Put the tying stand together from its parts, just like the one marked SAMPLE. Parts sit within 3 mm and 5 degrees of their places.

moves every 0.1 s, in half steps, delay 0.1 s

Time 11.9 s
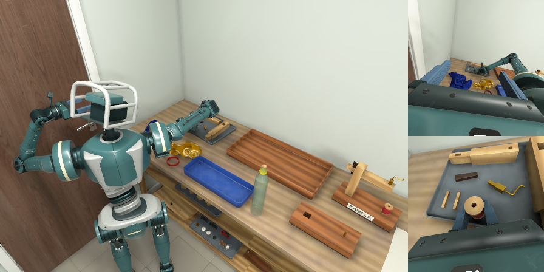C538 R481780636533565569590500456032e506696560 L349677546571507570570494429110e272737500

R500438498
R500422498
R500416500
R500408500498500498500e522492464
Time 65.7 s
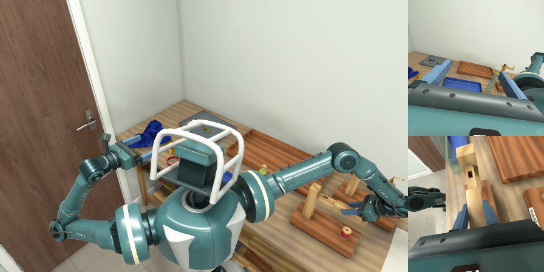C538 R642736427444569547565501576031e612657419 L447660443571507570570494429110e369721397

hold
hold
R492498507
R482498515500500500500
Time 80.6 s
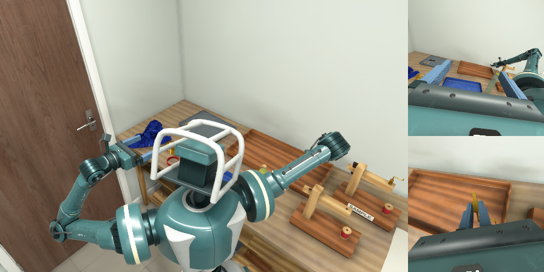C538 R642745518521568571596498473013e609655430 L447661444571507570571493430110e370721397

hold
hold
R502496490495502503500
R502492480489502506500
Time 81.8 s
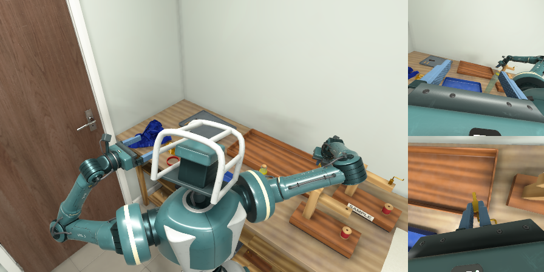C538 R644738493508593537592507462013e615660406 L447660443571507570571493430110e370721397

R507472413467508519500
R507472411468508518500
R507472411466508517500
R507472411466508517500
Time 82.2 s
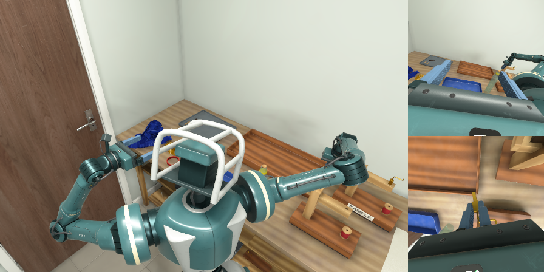C538 R645732474495599514589510455013e613656403 L447660443571507570571494430110e370721397

R507472411468508518500
R507472411468508518500
R506474415466508517500
R506476417465508519500
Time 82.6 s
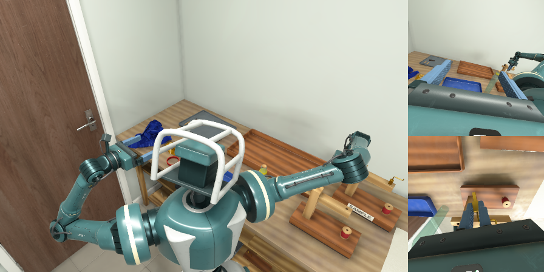C538 R646726455482598491584510447013e611653403 L447660443571507570571494430110e370721397

R505478421465508519500
R504480423466508517500
R503482429468508518500
R504486435468508518500
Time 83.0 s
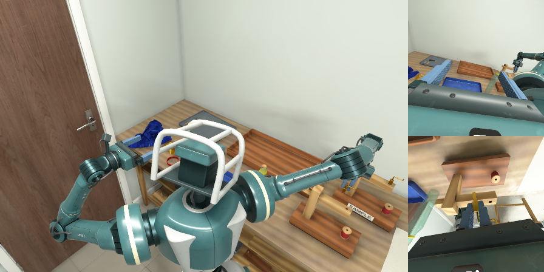C538 R647722438467589469579508440013e611653406 L447660443571507570571494430110e370721397

R503492447470506516500e505506534
R501502459475504513500e502504539
R500506473484504509500e502504529
R499510485491502504500
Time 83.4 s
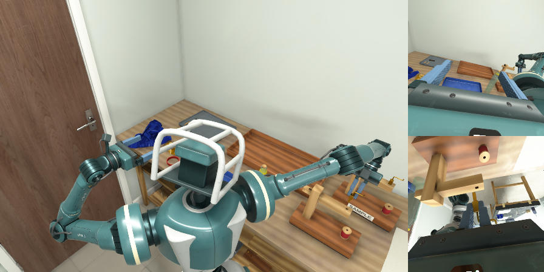C538 R647721427456577454576504435013e612654413 L447660443571507570571494430110e370721397

R499508494496500501500
R500506498498500502500
hold
R500500500
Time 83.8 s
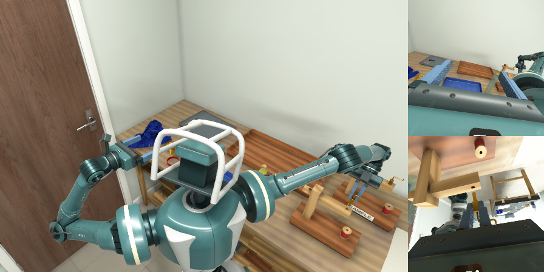C538 R647722426454575452575503434013e613655414 L447660443571507570571494430110e370721397

hold
hold
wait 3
R500500502
hold
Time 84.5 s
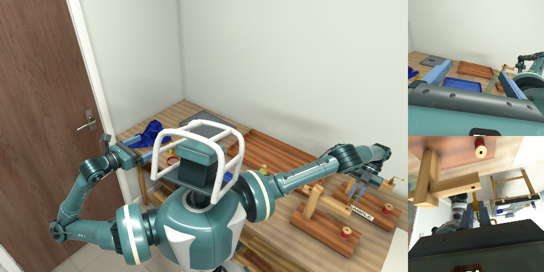C538 R647722426454575452575503434013e613655414 L447660443571507570571494430110e370721397

hold
R498504498
R495510497
R495512497
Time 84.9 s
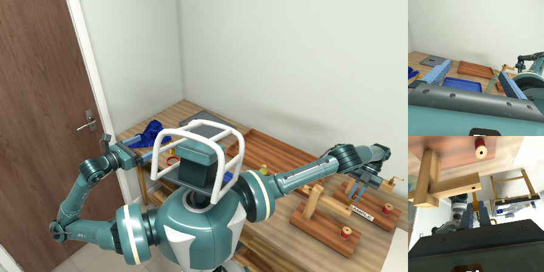C538 R646723425454575452575503434013e613655414 L447660443571507570571494430110e370721397

R497510497
R498512500
R498512500
R498512500
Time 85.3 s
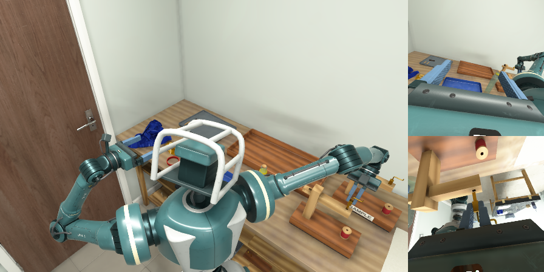C538 R646726425454575452575503434013e613655414 L447660443571507570571494430110e370721397

R500510500
R500506502
R500506502
hold
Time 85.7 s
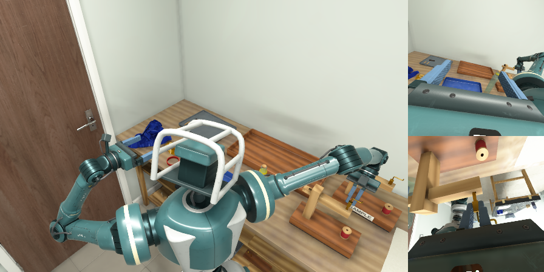C538 R646727425454575451575503434013e613656414 L447660443571507570571494430110e370721397

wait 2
R500498502
R500492502
hold
R500498500
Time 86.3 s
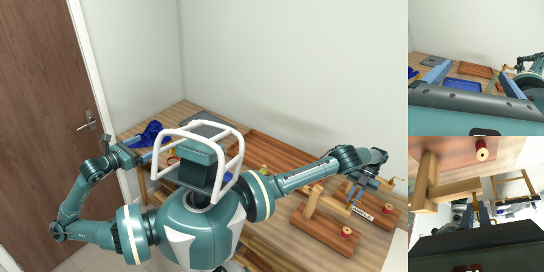C538 R646726425454575452575503434013e613656414 L447660443571507570571494430110e370721397

R502502500
hold
R500504500
R498504500
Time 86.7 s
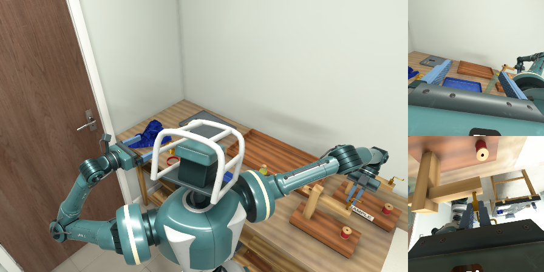C538 R646727425454575452575503434013e613656414 L447660443571507570571494430110e370721397

R500504500
R500506500
hold
hold
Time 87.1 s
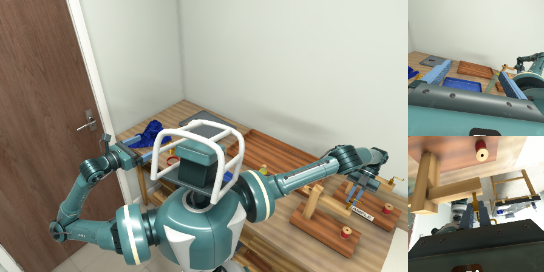C538 R646728425454575452575503434013e613657414 L447660443571507570571494430110e370721397

hold
R500512500
R500526502
R498526502
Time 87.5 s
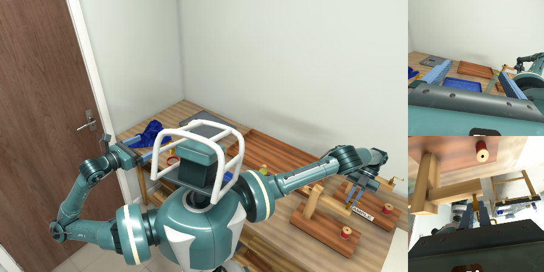C538 R646730425454575452575503434013e614658414 L447660443571507570571494430110e370721397

R500516500
R500508500
hold
hold
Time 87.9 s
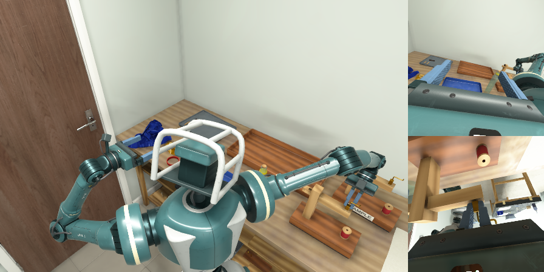C538 R646733425454575452575503434013e614659415 L447660443571507570571494430110e370721397

hold
hold
R500502500500500500522
hold
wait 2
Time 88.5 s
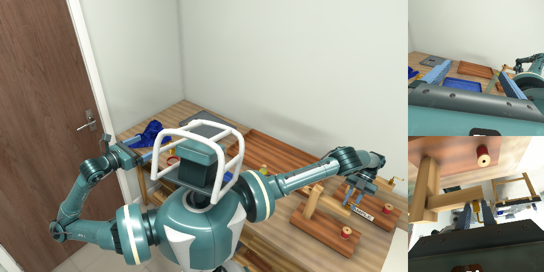C538 R646733425454575452575503434033e614659415 L447660443571507570571494430110e370721397

hold
hold
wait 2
R503494505
R508486510
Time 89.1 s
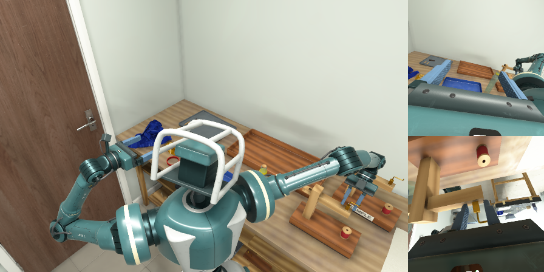C538 R646732426454575452575503434035e614659415 L447660443571507570571494430110e370721397

R513478515
R520470521
R522468521
R519472518
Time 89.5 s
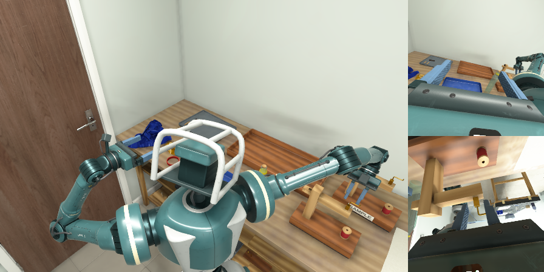C538 R650726430454575452575503434035e615660418 L447660443571507570571494430110e370721397

R512482511
hold
hold
hold
R500496500e498492508 L500496500
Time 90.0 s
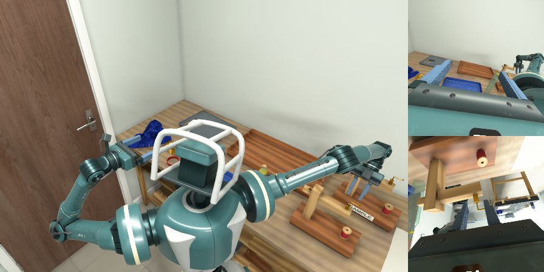C538 R651724431454575452575503434035e615661420 L447660443571507570571494430110e370721397

R500482502e498480508 L500482500e500482500
R500466500e499466504 L500466500e500466500
R500454500e500456500 L500454500e500454502
R500448500e498452500 L500448500e499448504
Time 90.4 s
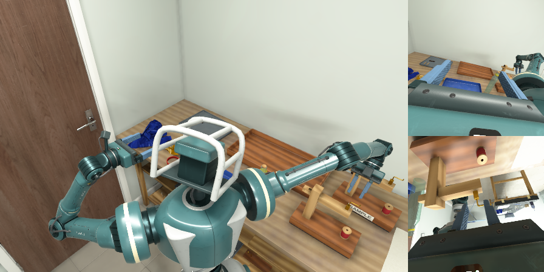C538 R651719431454575452575503434035e615655421 L447655443571507570571494430110e370714397

R500450500e498454500 L500450500e499450504
R500458500e500460500 L500458500e500458500
R500472500e502466500 L500472500e502472492
R500488500e502482500 L500488500e504490493
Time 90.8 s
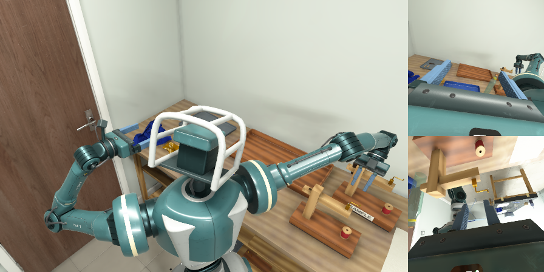C538 R651709431455575452575503434035e615645421 L447645443571507570571493430110e370705397

hold
hold
hold
hold
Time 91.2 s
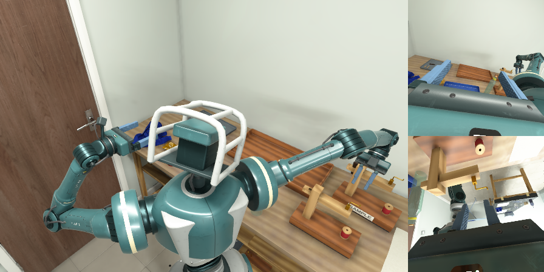C538 R651708431454575452575503434035e615645421 L447644443571507570571494430110e370705397

B501500500
B504500502
B510500506
B516499510
B523499514
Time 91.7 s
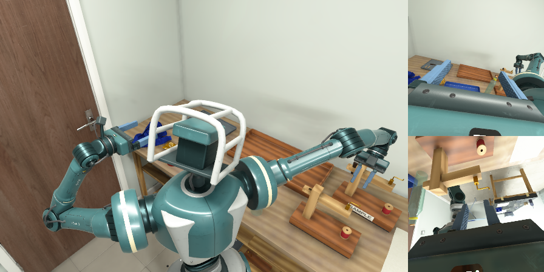C538 R650708435455575451576503435035e613645426 L445644445570507571572494430110e368705398

B529499518
B535499522
B540498525
B546498529
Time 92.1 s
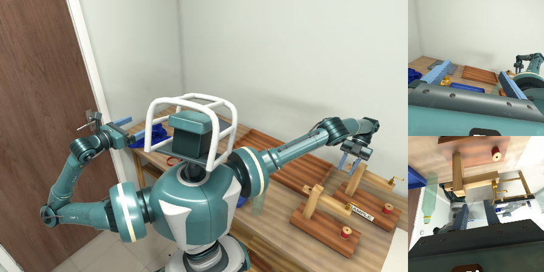C538 R642708457458575449580503440035e605645448 L437644455566507575576494435110e363705404

B550498531
B555499534
B559499536
B563499539
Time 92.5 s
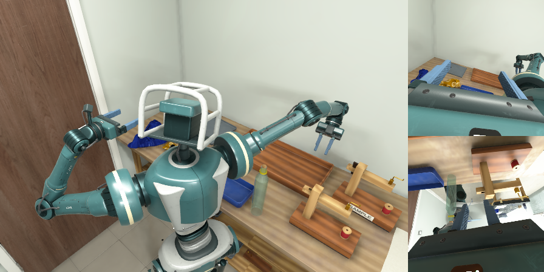C538 R626708493463575445585503448035e589645481 L422644470558507581582494443110e353705413

B565498541
B568498543
B570499543
B571499544
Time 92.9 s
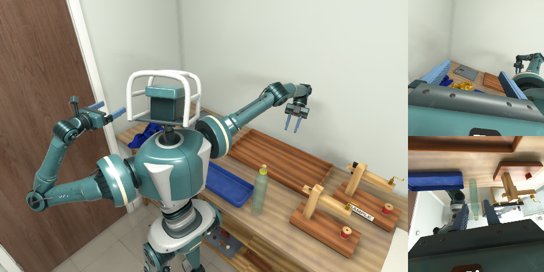C538 R600708536470575440591503459035e565645520 L401644488547507588588494453110e339705422

B573499545
B573499545
B573499545
B571499544
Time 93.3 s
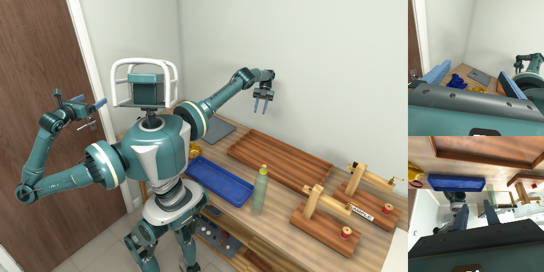C538 R571708573478575437595503470035e542645549 L379644502536507593593494464110e327705428

B570499544
B568498543
B564498540
B561499538
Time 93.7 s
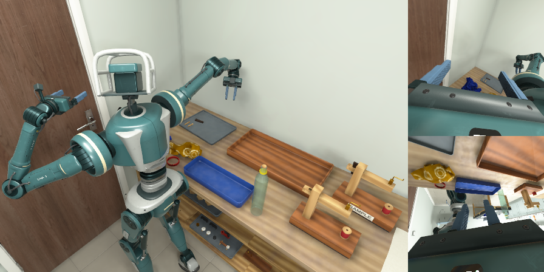C538 R528708614488575435599503485035e500645589 L349644515522507597597493478110e308705435

B559499537
B554498534
B550498530
B545499527
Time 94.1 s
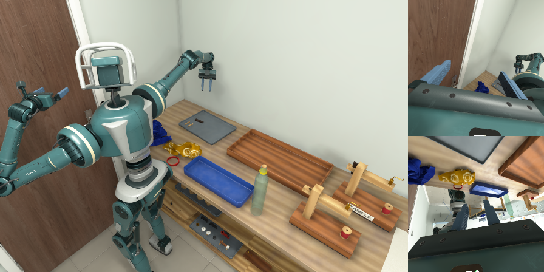C538 R494708640495575434600503495035e469645611 L327644522511507599599493489110e295705438

B540499525
R500500498500500500500 B534499522
B528499517
B521499513
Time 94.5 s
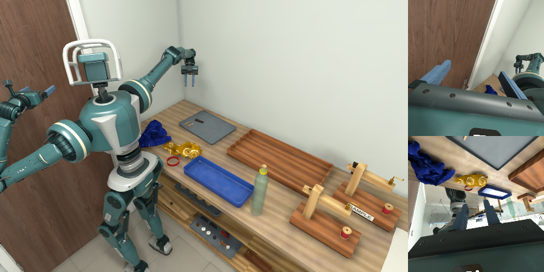C538 R470708655500575433600503503035e449645623 L311644525504507600600493496110e286705438

B515499510
B509499506
hold
hold
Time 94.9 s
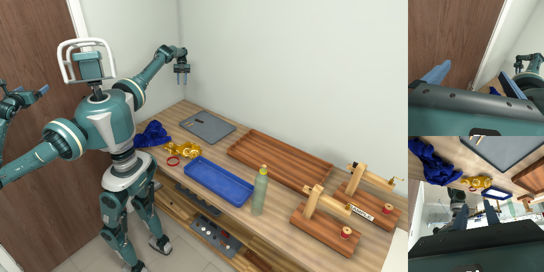C538 R462708659501575433600503505035e443645626 L306644526502507600600493499110e284705439

hold
hold
hold
R502504500503506495500
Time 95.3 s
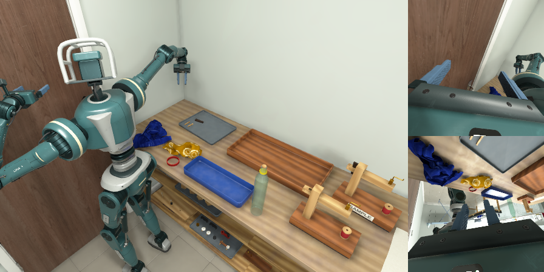C538 R462708659501575433600503505035e443645626 L307644526502507600600494499110e284705439

R504510501506512489500
R503516503508516483500
R503522505511520480500
R505526505511524476500
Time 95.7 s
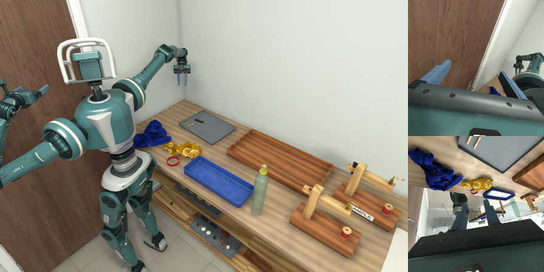C538 R462710660502577436600495497035e443644626 L307644526502507600600494499110e284705439

R507526504512526474500
R507528504514524474500
R507532506513524476500
R509532506513526476500
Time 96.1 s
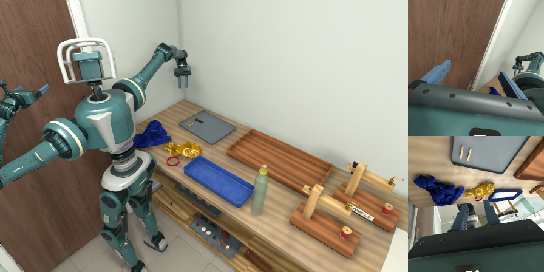C538 R464717661506583444594477475035e442642625 L307644526502507600600494499110e284705439

R509534504512526474500
R509534504512524474500
R509536506514524474500
R511538506513526476500
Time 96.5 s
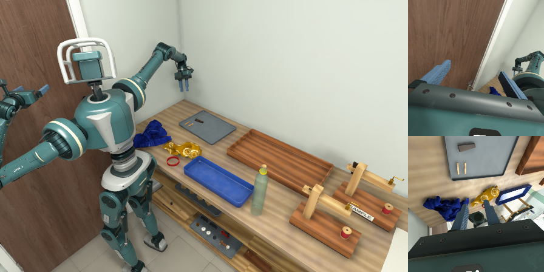C538 R466724662512586451581463455035e440641626 L307644526502507600600494499110e284705439

R511538505513526476500
R511540505512524474500
R511540506512524474500
R511540506514526474500
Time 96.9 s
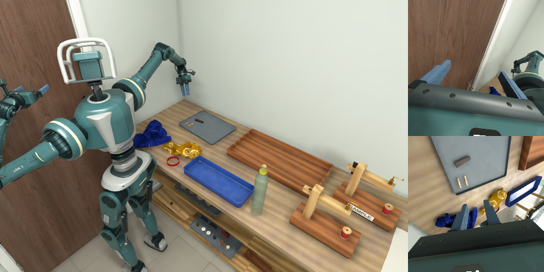C538 R469733663519588456563455437035e437643629 L307644526502507600600494499110e284705439

R511540505514526474500
R511540505512526474500
R511540505512524474500
R513542505514524474500
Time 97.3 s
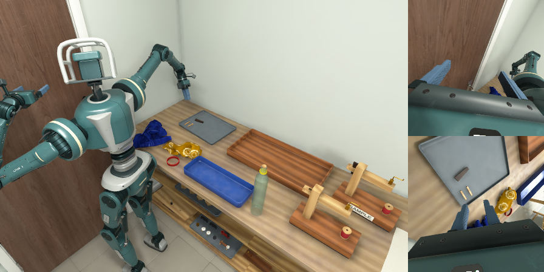C538 R471741664528588460540452422035e434646633 L307644526502507600600494499110e284705439

R512540503513526476500
R512540503511526476500
R513540505512524474500
R513542505514524474500
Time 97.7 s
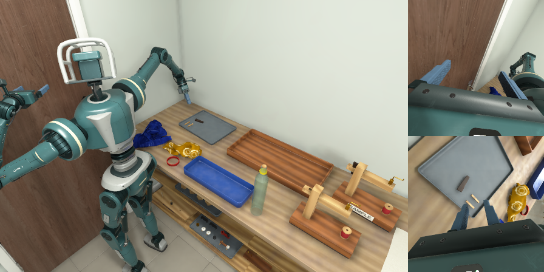C538 R474749665535586463518455413035e432650636 L307644526502507600600494499110e284705439

R512540503514524474500
R512538503512526474500
R512538503512526474500
R512538503514524474500
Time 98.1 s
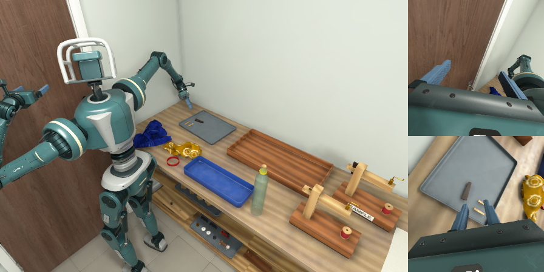C538 R477759666545581463490464407035e430661640 L307644526502507600600494499110e284705439

R512538503514524474500
R512536503514526474500
R512536503514526474500
R510534502512524474500
